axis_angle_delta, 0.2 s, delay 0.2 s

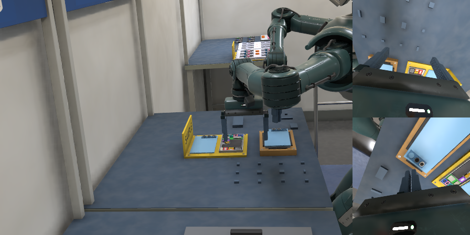R 298 4 63, 3 -1 -100, 33 95 0, 5. L 299 299 97, 0 0 -100, 94 35 0, 110. Base. Camera -234 1605 592, 49 -83 -29, -87 -48 -9

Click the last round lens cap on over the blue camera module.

right position: 4.8 -7.8 -0.1; rotation: -0.10 -0.16 -0.98 24.7; gripper: 2.4
left position: 0.0 0.0 0.0
base: 0.0 0.0 0.0
